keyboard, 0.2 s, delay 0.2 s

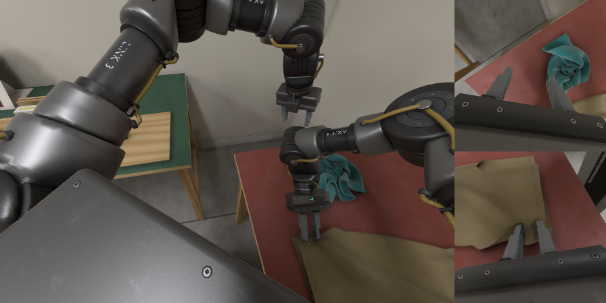R 238 543 125, 8 60 -79, -99 -7 -15, 24. L 226 393 440, 26 96 8, 82 -18 -55, 61. Base. Head 28 52. Camera 576, 0 79 62, 100 0 0

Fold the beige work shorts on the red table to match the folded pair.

R> d1 w1 z26
